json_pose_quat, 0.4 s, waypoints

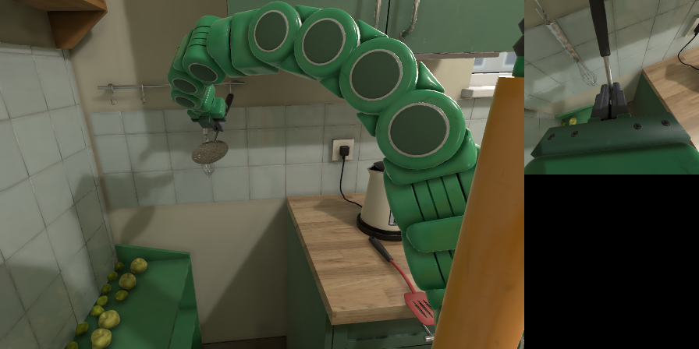R 660 399 356, 78 -20 -59, -24 -97 1, 8. Camera -212 335 513, 94 -7 -35, -8 -100 -3
{"arm": {"position": [0.660, 0.399, 0.356], "rotation": [0.061, 0.886, -0.106, 0.447], "gripper": 0.008}}

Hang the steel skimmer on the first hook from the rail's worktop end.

{"arm": {"position": [0.658, 0.384, 0.347], "rotation": [0.040, 0.891, -0.067, 0.448], "gripper": 0.000}}
